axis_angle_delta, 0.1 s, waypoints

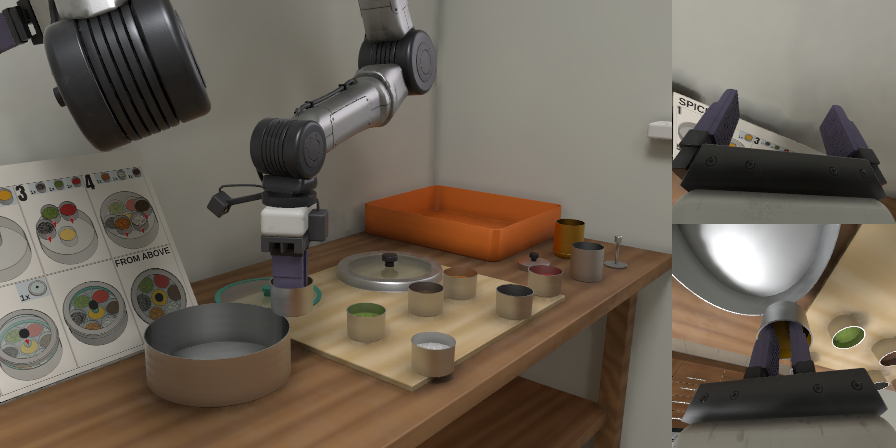R -15 -78 128, 0 0 -100, 49 -87 0, 16. L 281 80 441, 95 15 -27, 18 -97 12, 94. Base. Camera -601 572 429, 60 -76 -25, -79 -62 0

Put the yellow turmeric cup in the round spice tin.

right position: 3.7 3.8 -0.3; rotation: 0.00 0.00 1.00 7.5; gripper: 1.9
left position: 0.0 0.0 0.0; rotation: 0.92 0.19 -0.35 0.2
base: 0.0 0.0 0.0
